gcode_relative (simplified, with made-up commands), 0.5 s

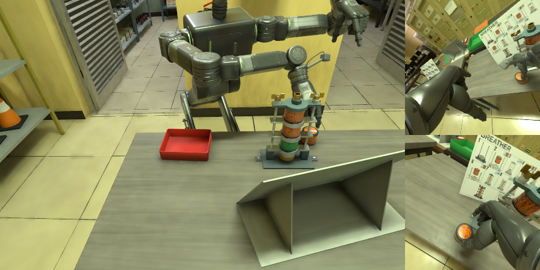R 542 171 109, 7 25 -97, 97 -26 0, 48, tips 15 4 125, 15 89 126, 6 44 74, -10 40 66, -21 39 59. L 429 341 321, 17 0 -99, -99 0 -17, 72, tips 15 12 123, 16 -105 124, 6 -44 76, -11 -40 70, -22 -38 65. Base. Camera 1150 -392 638, -77 19 -61, 29 95 -7

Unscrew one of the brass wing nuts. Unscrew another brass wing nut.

T1 G91 G1 X-9.4 Y-12.8 Z35.5 A-1.3 B-1.2 C2.7 S42.2
T1 M100 (thumb) 0.0 3.9 0.0
T1 M100 (index) 1.0 -2.8 0.0
T2 G91 G1 X19.7 Y-25.7 Z-3.5 A-0.2 B-0.7 C-4.3 S54.4
T2 M100 (thumb) 0.2 -12.6 1.2
T2 M100 (index) -0.3 12.4 1.0
T2 M100 (ring) 0.4 -0.1 -2.2
T2 M100 (little) 0.1 0.6 -1.1
